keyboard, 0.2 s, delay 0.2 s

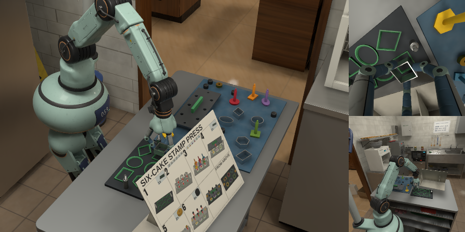R -22 1149 1310, 0 100 -2, 100 0 3, 40, tips 0 -32 146, 19 11 144, -27 16 146. Base. Camera 1211, 1 61 79, 100 -2 0

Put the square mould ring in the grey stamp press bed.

> a1 f5 s1 q1 x15
